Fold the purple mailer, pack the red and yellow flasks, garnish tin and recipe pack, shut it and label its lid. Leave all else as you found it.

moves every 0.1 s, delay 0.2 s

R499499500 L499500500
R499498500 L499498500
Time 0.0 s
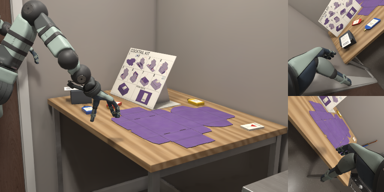C514 R464604587500600500578500562081t513490603i518589604m503590605r489590602e404509588 L352576727500600500422500438081t513510603i518411604m503411605r489410602e337505654

R499494500e501495500 L499494500e500494501
R499487499e501488500 L499488499e501488501
R499482499e502483500 L498483499e501483501
R499478500e500480501 L498479499e500480500
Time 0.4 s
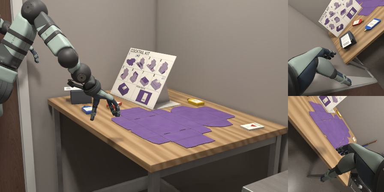C514 R464601587500600500578500562081t513490603i518589604m503590605r489590602e404506588 L352574727500600500422500438081t513510603i518411604m503411605r489410602e337503654

R499474500e498478501 L499474500e499479499
R499475500e498479501 L499475500e500479500
R499477500e499479500 L499477500e500480500
R499480499e501480500 L499480500e500480501
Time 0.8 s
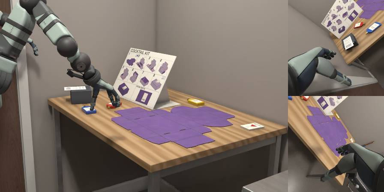C514 R464591587500600500578500562081t513490603i518589604m503590605r489590602e403497588 L352563727500600500422500438081t513510603i518411604m503411605r489410602e336494653

R499480499e501481501 L499480500e501480501
R499479500e501481501 L499479500e501480501
R499478500e500480500 L499479500e501480500
R499480500e501480500 L499480499e501480501
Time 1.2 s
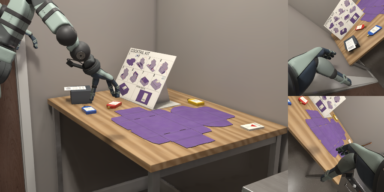C514 R464582587500600500578500562081t513490603i518589604m503590605r489590602e403488588 L352554727500600500422500438081t513510603i518411604m503411605r489410602e336485653

R499481499e502481501 L499481499e501480501
R499480499e502481501 L499480500e501480501
R499478500e500480500 L499478500e500480501
R499479500e500480500 L498479500e500480501
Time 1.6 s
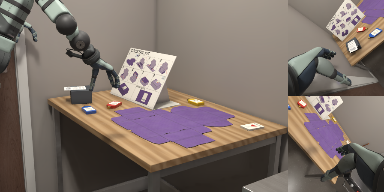C514 R464573587500600500578500562081t513490603i518589604m503590605r489590602e403479588 L352545727500600500422500438081t513510603i518411604m503411605r489410602e336476653

R498480500e501481501 L498481499e501480501
R498480500e501481501 L499480499e501480501
R499479499e501480500 L499479500e501480501
R499481499e502481500 L499481500e501481502
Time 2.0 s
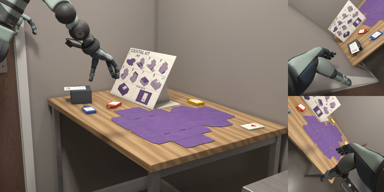C514 R464564587500600500578500562081t513490603i518589604m503590605r489590602e403470588 L352536727500600500422500438081t513510603i518411604m503411605r489410602e336466653

R499484500e505483501 L499485500e502481503
R499490500e505488501 L499491499e502486503
hold
hold
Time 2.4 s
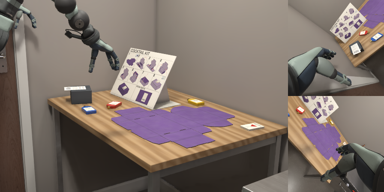C514 R464557587500600500578500562081t513490603i518589604m503590605r489590602e404462588 L352530727500600500422500438081t513510603i518411604m503411605r489410602e337458654

hold
L498498500
hold
hold
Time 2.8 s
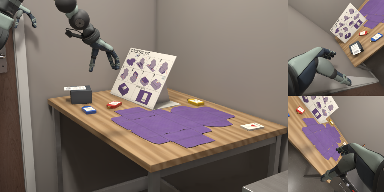C514 R464558587500600500578500562081t513490603i518589604m503590605r489590602e404462588 L352530727500600500422500438081t513510603i518411604m503411605r489410602e337458654

B503495499
B508486498
B514476496
B519467494
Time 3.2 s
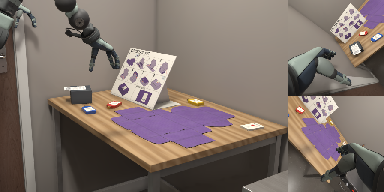C514 R465557586500600500579500562081t513490603i518589604m503590605r489590602e407462587 L353530727501600500422500438081t513510603i518411604m503411605r489410602e340458653

B524459493
B528453493
B530448492
B531446491
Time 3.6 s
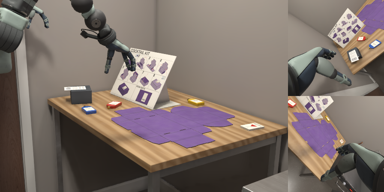C514 R485558575500600500580500560081t513490603i518589604m503590605r489590602e426462578 L376529718500600500420500440081t513510603i518411604m503411605r489410602e360459645

B532444490
B532445491
B531447491
B528452492
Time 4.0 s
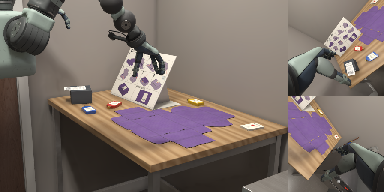C514 R510557560500600500581500558081t513490603i518589604m503590605r489590602e450462564 L405529706500600500419500442081t513510603i518411604m503411605r489410602e386458633

B524458493
B520466494
B516474496
B510483498
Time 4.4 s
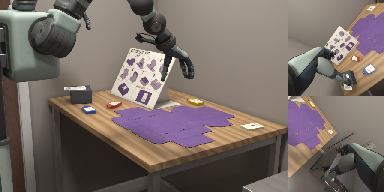C514 R530558547499600501583500556081t513490603i518589604m503590605r489590602e470462553 L429529695500600500417500444081t513510603i518411604m503411605r489410602e407458623

hold
hold
hold
hold
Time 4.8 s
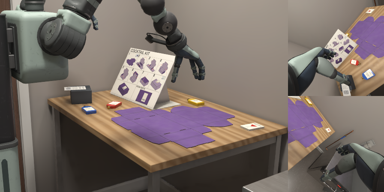C514 R534558545499600500583500556081t513490603i518589604m503590605r489590602e474462551 L433529693500600500417500444081t513510603i518411604m503411605r489410602e412458621

hold
hold
hold
hold
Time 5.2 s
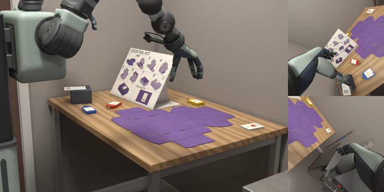C514 R534557545500600500583500556081t513490603i518589604m503590605r489590602e474462551 L433529693500600500417500444081t513510603i518411604m503411605r489410602e412458621

hold
hold
hold
Lt512493502i500495498m500498500
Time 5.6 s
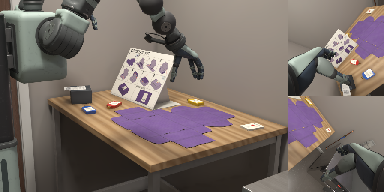C514 R534557545500600500583500556081t513490603i518589604m503590605r489590602e474462551 L433529693500600500417500444081t513510603i518411604m503411605r489410602e412458621

Lt538470498i502485492m500488498r500495498
Lt549445484i503478487m500474491r498487494
Lt534428467i504476482m500469485r497475485
Lt502431461m500475484r497480488
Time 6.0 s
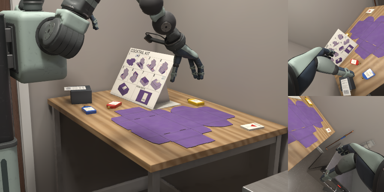C514 R534557545500600500583500556081t513490603i518589604m503590605r489590602e474462551 L433529693500600500417500444073t550484602i519398598m503397603r489404600e412458621

Lt484454472i502491491m500488490r498484488
Lm500494494r498491492
Lt490493498
Lt494497500i500499499
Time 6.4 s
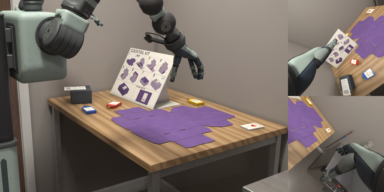C514 R534557545500600500583500556081t513490603i518589604m503590605r489590602e474462551 L433529693500600500417500444025t551415563i522383586m503372586r485379583e412458621

Rt512507502i500505498m500502500
Rt538530498i502515492m500512498r499506498 Lt498499500i500499499
Rt550555484i503522487m500523493r498513494 Li500499499
Rt534572467i504524482m500531485r497525485 Lt501500500i500499499
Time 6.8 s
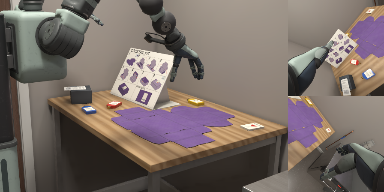C514 R534557545500600500583500556081t529498605i518595602m503594605r489591602e474462551 L433529693500600500417500444024t547413563i522382585m503371585r485378582e412458621

Rt501569461r497520488 Li500499499
Rt483546472i502509491m500512491r498516487 Li500499499
Rt482523486m501507493r499509492 Li500499499
Rt490508496 Lt499500500
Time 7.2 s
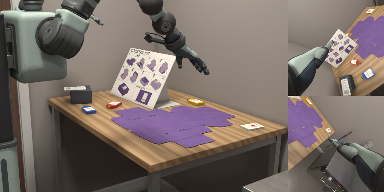C514 R534557545500600500583500556029t558579566i522617586m503624591r486617587e474462551 L433529693500600500417500444025t548413563i522381584m503371585r485378582e412458621

Rt495503499i500501499m500503497 Li500499499
Rt497501501r500501499 L499501500
Ri500501499r500501498 L501505501500501501500
Ri500501499 L504512503499502503500i500499499e504502509
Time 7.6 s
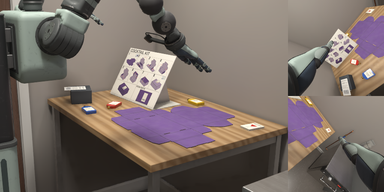C514 R534557545500600500583500556024t547587562i522618585m504629586r485622582e474462551 L433530693500600500417500444025t546413563i522380583m503371585r485378582e412458621

Ri500501499 L507518506498503505500e504502514
Rt501500500i500501499r500501499 L509525507498505506500e506504518
Ri500501499 L511532506498506506500e508506522
Ri500501499 L514537505498507507500e510507525
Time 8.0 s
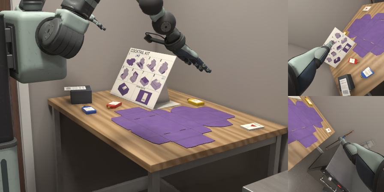C514 R534557545500600500583500556024t547587563i522619584m503629586r486621583e474462551 L436537695493600498415493448025t547413563i522379582m503371585r485378582e414460627

Rt501500500r500501498 L517542504498508508500e511510528
Rt499500500i500501499 L520547502498509507500e511513531
L522551498498510506500e511516534
Rt499500500r500501499 L524553495498511505500e511519535
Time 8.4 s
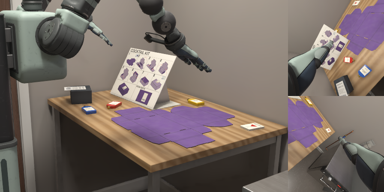C514 R534557545500600500583500556025t548587563i522620583m503629586r486621583e474462551 L444556697481598496411481460025t547413563i522379582m503371585r485378582e419464639

Rt499501500i500501499 L526554491498511504500e510523536
L528554487498510502500e508526537
Rt499501500r499502498 L530551484498509500500e507528536
Rt501500500 L530547481498508498500e505531535
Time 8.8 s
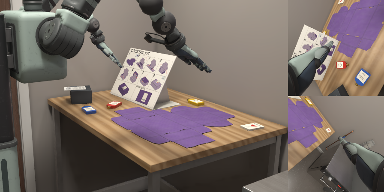C514 R534557545500600500583500556025t547587563i522620582m503629586r486622582e474462551 L456580694473596496407473476025t547413563i522379582m503371585r485378582e423473655

L530541480498506497500e502532534
L530536482499504496500e500534532
Rt499500500 L528530485499502495500e498535530
L525525488499499495500e495535528
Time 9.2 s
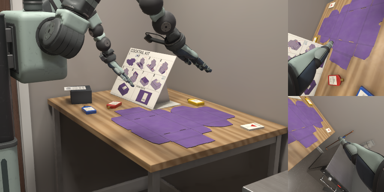C514 R534557545500600500583500556025t547587563i522621582m503629586r485622582e474462550 L470600686476597495404475486025t547413563i522379582m503371585r485378582e424487670

L522519493500497495500e493534525
L519515499501496496500e491532522
L514511504501494497500e490532520
L509509509501493498500e489529517
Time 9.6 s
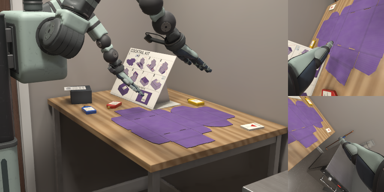C514 R534557545500600500583500556025t546587563i522621582m503629586r485622582e474462550 L480609682482598494403481483025t547413563i522379582m503371585r485378582e421502681

L505506513501492498500e488525514
L501505515501492499500e488523512
L498504516501493500500e489521510
L496503515501493501500e490519508
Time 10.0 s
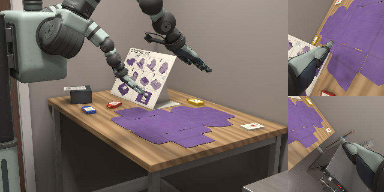C514 R534557545500600500583500556025t546587563i522621582m503629586r485622582e474462550 L483612688485599494406484472025t547413563i522379582m503371585r485378582e416513688

L494502514501494501500e491514506
L494502511501495501500e493511504
L495501508500496500500e495508503
L496500505500498500500e499504501
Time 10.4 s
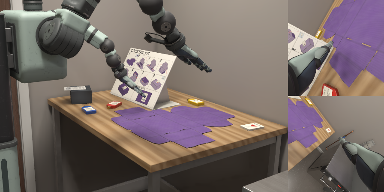C514 R534557545500600500583500556025t546587563i522621582m503629586r485622582e474462550 L482614694484599493409483463025t547413563i522379582m503371585r485378582e411519691

Le501502500
hold
hold
hold
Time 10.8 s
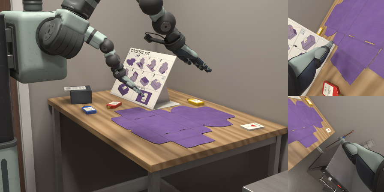C514 R534557545500600500583500556025t546587563i522621582m503629586r485622582e474462551 L481614695484599493409483461025t547413563i522379582m503371585r485378582e410520691

hold
hold
hold
L498498499
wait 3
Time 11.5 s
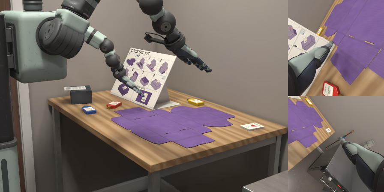C514 R534557545500600500583500556025t546587563i522621582m503629586r485622582e474462550 L481614695484599493409483461025t547413563i522379582m503371585r485378582e410520691

R499501500
R500504501499499501500
R502509503498497501500e507504502
R504514506496495502500e510506501
R505520509495494503500e513509502
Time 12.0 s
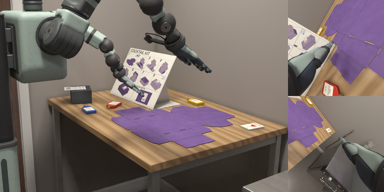C514 R534559546499600499582502557025t546587563i522621582m503629586r485622582e476463551 L481614695484599493409483461025t547413563i522379582m503371585r485378582e410520691

R506525512494493503500e517512503
R506529516494491503500e520514504
R506533520494489503500e522517504
R507537524494489503500e523520504
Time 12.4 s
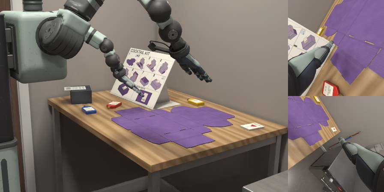C514 R537569550495599491576510564025t546587563i522621582m503629586r485622582e482467552 L481614695484599493409483461025t547413563i522379582m503371585r485378582e410520691

R506539529494489502500e523523503
R505539533495489501500e523525503
R503538537497489501500e523527502 L499499499
R502537540499490500500e523529501
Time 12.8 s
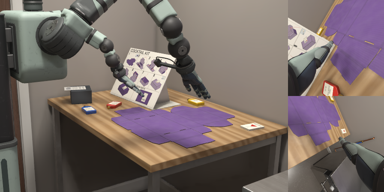C514 R540586562493598481563519575025t546587563i522621582m503629586r485622582e492477553 L481614695484599493409483461025t547413563i522379582m503371585r485378582e410520691

R501535543500491499500e523532501
R501531544501494499500e521532500
R501527543502496499500e519533498
R502523540503498499500e517534497
